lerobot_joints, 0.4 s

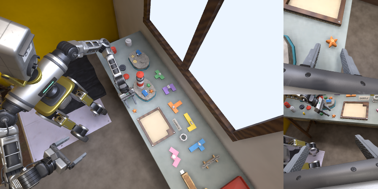R joints 43 46 -11 117 -78 97 -27, 392 -167 360, 10 73 -67, 99 -14 0, 110. L joints 2 53 -29 112 -142 41 11, 442 240 48, 61 -31 -73, -46 -89 0, 48. Torso joints 438. Base. Camera 697 -57 1175, -19 33 -92, 86 51 0
{"right_j1.pos": 43.0, "right_j2.pos": 45.9, "right_j3.pos": -10.8, "right_j4.pos": 116.6, "right_j5.pos": -77.6, "right_j6.pos": 97.1, "right_j7.pos": -26.9, "right_grip.pos": 100, "left_j1.pos": 2.2, "left_j2.pos": 53.5, "left_j3.pos": -29.4, "left_j4.pos": 111.7, "left_j5.pos": -141.7, "left_j6.pos": 40.9, "left_j7.pos": 11.4, "left_grip.pos": 44, "t1.pos": 438.3, "forward.pos": 0.0, "left.pos": 0.0, "turn_left.pos": 0.0}

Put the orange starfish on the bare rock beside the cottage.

{"right_j1.pos": 43.0, "right_j2.pos": 46.0, "right_j3.pos": -10.8, "right_j4.pos": 116.6, "right_j5.pos": -77.6, "right_j6.pos": 97.1, "right_j7.pos": -26.9, "right_grip.pos": 100, "left_j1.pos": 7.9, "left_j2.pos": 46.2, "left_j3.pos": -32.5, "left_j4.pos": 103.8, "left_j5.pos": -143.3, "left_j6.pos": 41.7, "left_j7.pos": 8.8, "left_grip.pos": 44, "t1.pos": 438.3, "forward.pos": 0.2, "left.pos": 0.0, "turn_left.pos": 0.0}
